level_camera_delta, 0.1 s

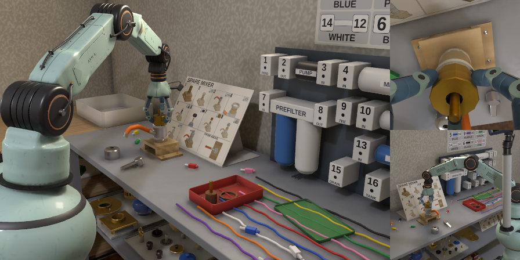R -141 405 1509, 0 100 1, -11 1 -99, 44, tips 0 -30 146, 25 15 146, -27 15 146. Base. Camera 547, 0 29 96, 100 1 0

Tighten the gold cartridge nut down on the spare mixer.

R499499501500497500486t500509497i489494496m511492496 B500500500
